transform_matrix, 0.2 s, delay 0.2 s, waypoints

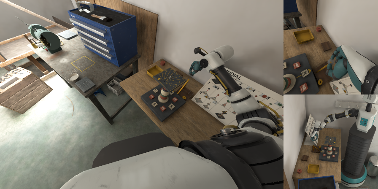R 469 -469 206, 0 28 -96, 87 -48 -15, 8, tips 18 30 107, 18 61 107, 6 45 65, -10 42 58, -22 41 52. Base. Camera 61 -24 679, 55 -14 -82, -25 -97 0
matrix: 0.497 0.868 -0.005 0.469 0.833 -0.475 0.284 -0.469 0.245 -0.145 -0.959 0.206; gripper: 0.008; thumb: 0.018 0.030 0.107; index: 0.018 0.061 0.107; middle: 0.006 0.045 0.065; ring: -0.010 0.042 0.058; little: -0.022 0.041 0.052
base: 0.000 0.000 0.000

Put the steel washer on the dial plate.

matrix: 0.286 0.933 -0.220 0.456 0.874 -0.160 0.458 -0.389 0.392 -0.323 -0.861 0.264; gripper: 0.004; thumb: 0.018 0.032 0.105; index: 0.019 0.057 0.106; ring: -0.010 0.041 0.058; little: -0.021 0.040 0.053
